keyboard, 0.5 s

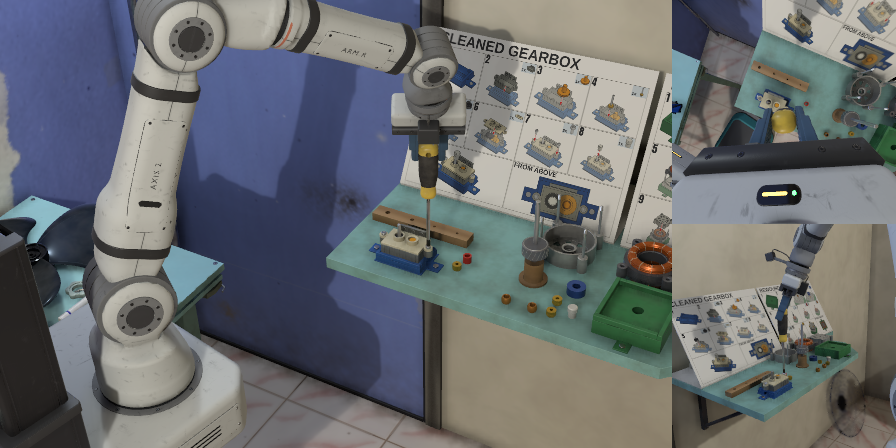R 99 883 1433, 2 93 37, 100 1 -7, 31. Camera 1108, -3 58 82, 100 5 0

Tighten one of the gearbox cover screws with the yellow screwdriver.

> d2 f1 s1 e22 x9
